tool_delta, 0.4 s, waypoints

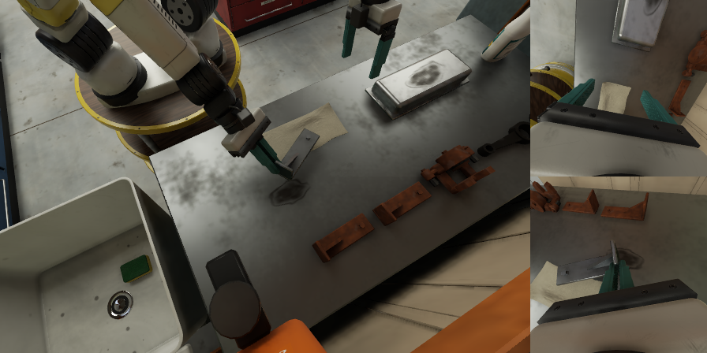R 13 549 265, 56 75 -36, -55 0 -84, 8. L 234 461 520, 9 98 -16, 45 -18 -88, 100. Camera 629, -2 92 40, 100 3 0

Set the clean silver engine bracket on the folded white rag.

R460398465467500537493 L500500500500500500501
